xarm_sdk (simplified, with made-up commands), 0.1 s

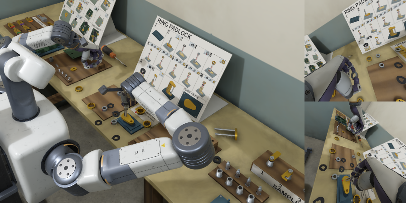R 417 2 90, 2 10 -99, 52 85 10, 3, tips 16 38 124, 22 56 125, 4 55 125, -12 51 122, -28 53 110. L 450 262 118, 3 -15 -99, -99 -17 0, 9, tips 18 -30 107, 18 -63 108, 6 -45 63, -10 -43 56, -22 -42 51. Base. Camera -173 -817 952, 51 57 -64, 76 -65 1
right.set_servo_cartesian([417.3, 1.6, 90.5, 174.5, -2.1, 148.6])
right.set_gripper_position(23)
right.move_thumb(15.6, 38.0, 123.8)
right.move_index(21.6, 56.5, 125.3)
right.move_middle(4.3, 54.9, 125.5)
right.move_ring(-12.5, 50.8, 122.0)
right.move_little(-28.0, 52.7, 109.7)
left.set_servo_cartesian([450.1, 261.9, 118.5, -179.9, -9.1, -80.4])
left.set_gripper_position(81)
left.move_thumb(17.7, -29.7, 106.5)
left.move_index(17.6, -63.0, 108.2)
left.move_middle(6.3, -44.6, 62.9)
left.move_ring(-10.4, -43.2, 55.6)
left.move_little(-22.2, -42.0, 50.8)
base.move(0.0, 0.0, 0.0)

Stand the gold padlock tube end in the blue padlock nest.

right.set_servo_cartesian([417.6, -0.7, 85.6, 173.1, -1.9, 145.6])
right.set_gripper_position(0)
right.move_thumb(16.0, 47.5, 120.6)
right.move_index(20.9, 50.8, 123.2)
right.move_middle(4.6, 50.1, 123.3)
right.move_ring(-12.5, 51.1, 122.0)
right.move_little(-27.8, 53.0, 109.6)
left.set_servo_cartesian([449.8, 261.4, 118.8, -179.9, -9.0, -80.4])
left.set_gripper_position(0)
left.move_thumb(17.6, -32.8, 105.0)
left.move_index(18.3, -57.4, 105.6)
left.move_ring(-10.6, -43.5, 55.3)
left.move_little(-21.5, -41.2, 50.7)
base.move(0.0, -0.2, 0.0)
